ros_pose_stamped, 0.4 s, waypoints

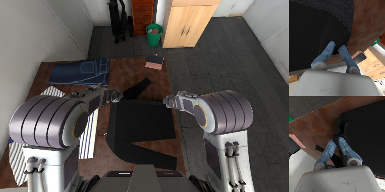R 427 -153 691, 34 9 -93, -94 2 -34, 4. L 444 165 745, 35 -7 -93, 94 6 34, 6. Base. Head 0 69. Camera 216 1 1329, 36 0 -93, 0 -100 0
right_pose: {position: {x: 0.4269, y: -0.1534, z: 0.6908}, orientation: {x: -0.693, y: 0.697, z: -0.090, w: 0.157}}
right_gripper: {position: 0.0035}
left_pose: {position: {x: 0.4444, y: 0.1655, z: 0.7448}, orientation: {x: 0.678, y: 0.713, z: 0.096, w: 0.153}}
left_gripper: {position: 0.0061}
base: {forward: 0.0000, left: 0.0000, turn_left: 0.000}
head: {pan: 0.001, tilt: 1.200}

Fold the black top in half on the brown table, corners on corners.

right_pose: {position: {x: 0.4264, y: -0.1542, z: 0.6910}, orientation: {x: -0.694, y: 0.697, z: -0.090, w: 0.157}}
right_gripper: {position: 0.0000}
left_pose: {position: {x: 0.4429, y: 0.1643, z: 0.7450}, orientation: {x: 0.678, y: 0.713, z: 0.097, w: 0.153}}
left_gripper: {position: 0.0068}
base: {forward: -0.0917, left: -0.0577, turn_left: 0.133}
head: {pan: 0.002, tilt: 1.200}
